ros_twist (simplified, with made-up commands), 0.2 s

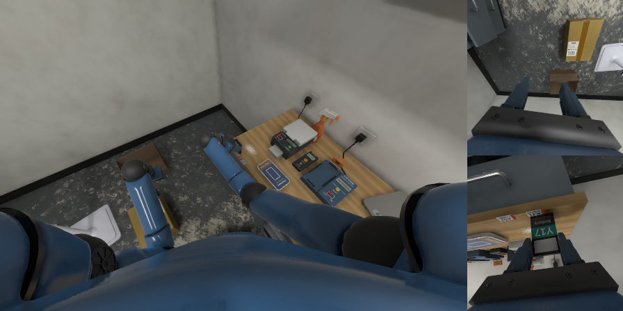R 611 -47 70, 36 -62 -70, 87 50 0, 51. L 423 340 79, 28 10 -95, -34 94 0, 59. Base. Camera 99 -4 765, 54 -3 -84, -6 -100 0

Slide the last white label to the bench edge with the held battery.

right_twist: {linear: {x: 0.000, y: 0.003, z: 0.002}, angular: {x: 0.00, y: 0.00, z: 0.00}}
right_gripper: {position: 0.044}
left_twist: {linear: {x: 0.000, y: 0.000, z: 0.000}, angular: {x: 0.00, y: 0.00, z: 0.00}}
left_gripper: {position: 0.059}
cmd_vel: {linear: {x: 0.000, y: 0.000}, angular: {z: 0.00}}
